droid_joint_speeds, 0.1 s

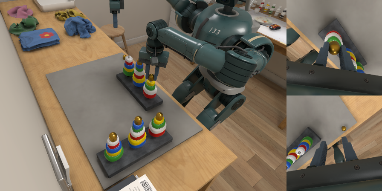R joints 134 52 -119 95 -64 95 53, 452 -300 255, 0 -1 -100, -27 -96 1, 35. L joints 113 30 -99 106 -70 87 126, 408 84 184, 0 0 -100, 79 -62 0, 25. Torso joints 318. Base. Camera 716 672 700, -31 -65 -69, -93 37 6

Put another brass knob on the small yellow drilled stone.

[0.00, 0.00, 0.00, 0.00, 0.00, 0.00, 0.00, 0.68, 0.13, -0.32, -0.04, -0.07, 0.13, -0.08, 1.34, 1.00, 0.000, 0.000, 0.000, 0.00]
